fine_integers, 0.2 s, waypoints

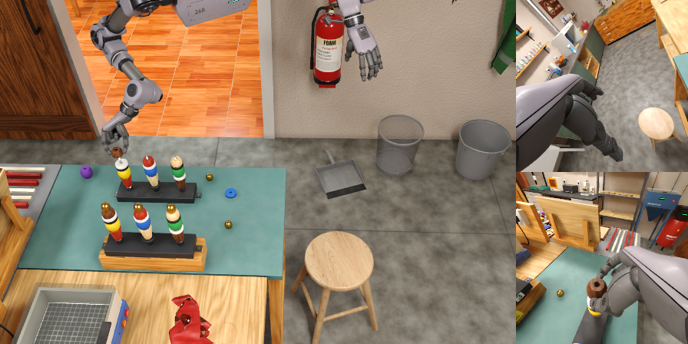R 183 -466 228, 47 -18 -86, -47 -88 -7, 22, tips 16 20 124, 23 70 126, 5 45 64, -12 42 58, -28 39 52. L 418 341 433, 0 0 -100, -100 0 0, 96, tips 15 12 123, 26 -105 124, 5 -106 125, -16 -106 122, -40 -102 103. Base. Camera 1574 -539 1482, -62 27 -73, 44 90 -5
18348,-46577,22841,28779,-7427,7980,2216,1575,2017,12418,2254,7012,12562,500,4454,6424,-1169,4234,5762,-2753,3924,5224,41801,34053,43342,22205,-22219,5,9600,1502,1198,12309,2592,-10543,12444,500,-10619,12530,-1612,-10636,12167,-3973,-10203,10318,0,0,0

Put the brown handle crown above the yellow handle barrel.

18262,-46525,22240,28786,-7433,7978,724,1574,2716,12318,2149,6291,12424,500,4454,6524,-1182,4230,5771,-2774,3917,5232,41792,34078,43349,22206,-22219,1,9600,1500,1195,12310,2592,-10540,12445,500,-10616,12531,-1612,-10636,12167,-3972,-10202,10319,-16,2,4
